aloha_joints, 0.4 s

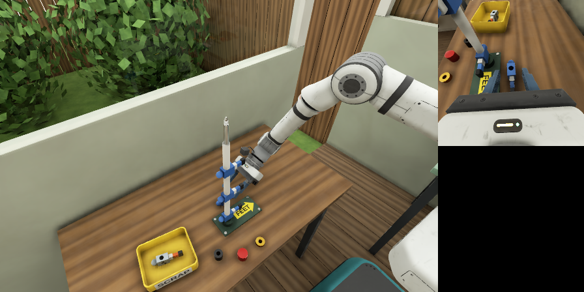R joints -17 71 83 83 54 33, 604 356 50, -7 81 -58, 100 8 -1, 48. Torso joints 529. Camera 174 643 751, 64 -37 -68, -52 -85 -3
[-0.301, 1.235, 1.452, 1.451, 0.936, 0.570, 0.43, 0.529]

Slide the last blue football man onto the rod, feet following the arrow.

[-0.344, 1.312, 1.373, 1.488, 0.918, 0.574, 0.30, 0.529]
